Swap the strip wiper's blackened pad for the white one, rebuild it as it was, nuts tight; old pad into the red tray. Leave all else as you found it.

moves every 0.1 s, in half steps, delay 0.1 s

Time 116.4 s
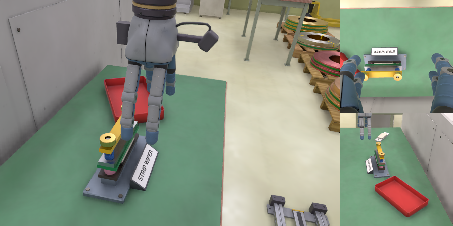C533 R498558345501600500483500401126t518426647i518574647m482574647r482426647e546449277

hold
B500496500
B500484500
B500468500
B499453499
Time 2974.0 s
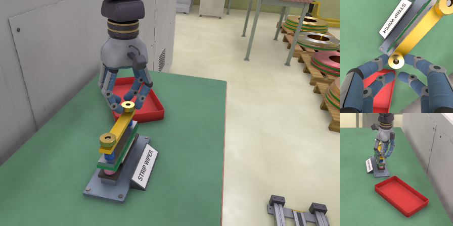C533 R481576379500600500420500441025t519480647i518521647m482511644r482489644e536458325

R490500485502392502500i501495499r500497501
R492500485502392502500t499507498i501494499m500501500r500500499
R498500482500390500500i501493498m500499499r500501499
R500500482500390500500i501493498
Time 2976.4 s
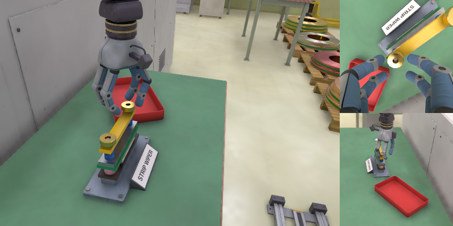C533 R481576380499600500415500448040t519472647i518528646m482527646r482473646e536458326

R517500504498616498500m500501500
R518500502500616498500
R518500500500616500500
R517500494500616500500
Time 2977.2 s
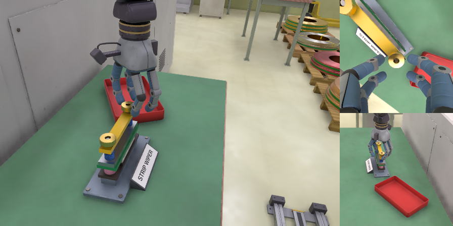C533 R487576378500600500444500583040t519472647i518528646m482528646r482472647e539456324

R504500481498616500500
R502500484498616500500
R498502484498616500500
R494500483500616500500
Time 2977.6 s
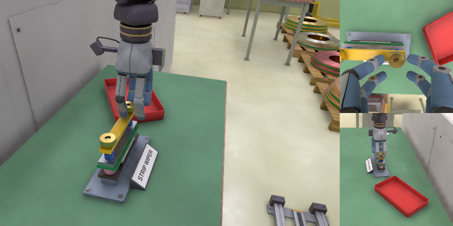C533 R488576374500600500531500595040t519472647i518528646m482528646r482472647e540455322

R490500485498616500500
R486500487498616500500
R485500492498616498500
R483500494500616498500
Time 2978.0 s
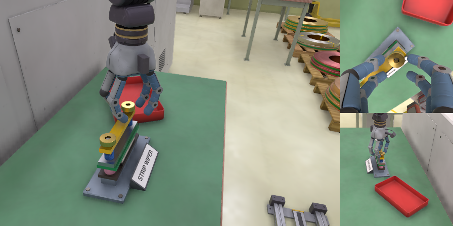C533 R485576372500600500591500542040t519472647i518528646m482528646r482472647e539455321

R483500496500616500500
R482500500500616500500
R482500504498616500500
R486502504498592500500
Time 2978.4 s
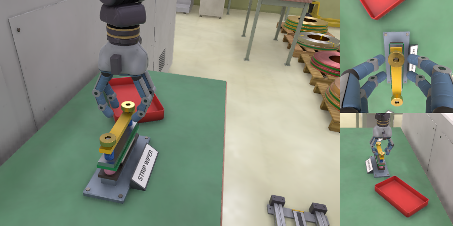C533 R482576372500600500593500463040t519472647i518528646m482528646r482472647e537456321

R494500503500548500500
hold
hold
hold
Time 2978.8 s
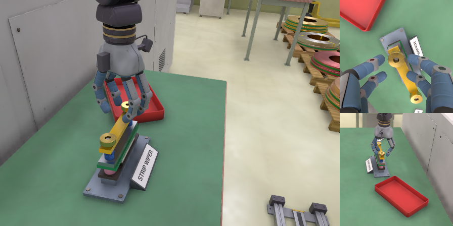C533 R481576372500600500583500445040t519472647i518528646m482528646r482472647e537456322

Rt500504500i500497500m500497500r500504500
Rt500505500i500494500m500494500r500505500
Rt500505500i500491500m500496500r500505500
Rt500505500i500496500m500496500r500505500
Rt500505500i500496500m500496500r500505500
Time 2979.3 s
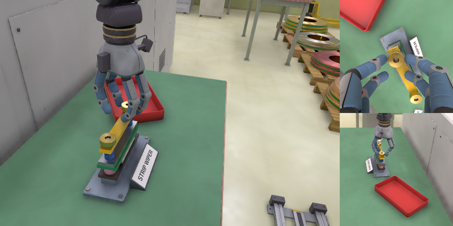C533 R481576372500600500583500445029t519477647i518522646m482523646r482477647e537456322

Rt500505500i500501500m500496500r500505500
Rt500502499i500499500m500499500r500502499
Rt500505498i500492498m500495499r500506498
Rt500509496i500485495m500489496r500512495
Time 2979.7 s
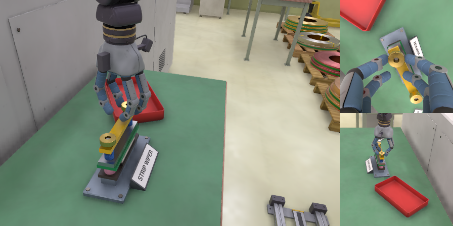C533 R481576372500600500583500445027t519479647i518522647m482520646r482482646e537456322

Rt500512496i500482494m500486495r500514495
R500500498500496500500
R502500498500486500500t500513496i500483494m500493498r500507498
R504500498500470500500r500503499
